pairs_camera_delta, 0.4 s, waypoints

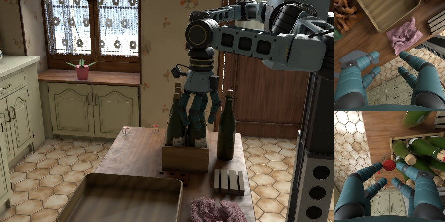R 134 -184 1581, -3 94 34, -17 33 -93, 25, tips 18 -20 131, 19 21 132, -19 12 129, -19 -12 129. L 82 23 911, -1 94 34, 67 -25 70, 38, tips 19 27 131, 19 -27 131, -19 -27 131, -19 26 131. Base. Camera 724, 1 -94 -34

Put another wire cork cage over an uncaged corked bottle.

R: position x=-14 y=+3 z=-57 rotation rx=+0.0 ry=-4.3 rz=-1.9 grip=-15 thumb thumb_x=+0 thumb_y=+5 thumb_z=-1 index index_x=+0 index_y=-8 index_z=-2 middle middle_x=+0 middle_y=+0 middle_z=+0 ring ring_x=+0 ring_y=+0 ring_z=+0 | L: position x=+0 y=+0 z=+0 grip=+1 thumb thumb_x=+0 thumb_y=+0 thumb_z=+0 index index_x=+0 index_y=-1 index_z=+0 middle middle_x=+0 middle_y=+0 middle_z=+0 ring ring_x=+0 ring_y=+0 ring_z=+0 | base forward=+0 left=+0 turn_left=+0.0
